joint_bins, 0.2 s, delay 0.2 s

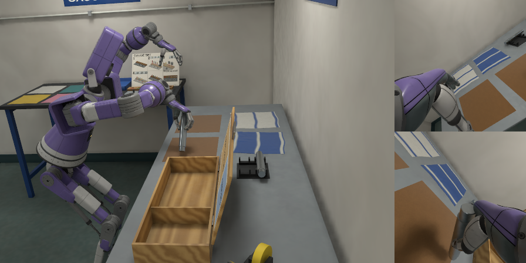R joints 133 22 -94 105 -118 97 -105, 544 -45 994, 0 -29 -96, 100 0 0, 27, tips 16 28 124, 22 68 126, 5 71 126, -12 60 120. L joints 33 116 35 101 110 -84 25, 430 354 1234, 0 0 -100, -100 0 0, 96, tips 15 12 123, 21 -106 124, 4 -106 125, -13 -107 122. Torso joints 366. Base. Camera 832 -1695 1628, -12 92 -37, 99 11 -6

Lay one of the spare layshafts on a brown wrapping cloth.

125 125 126 125 125 126 130 30 128 128 128 128 128 128 128 128 128 128 128 128 128 128 128 128 128 128 128 255 128 128 128 128 128 128 128 128 128 128 128 128 128 128 128 128
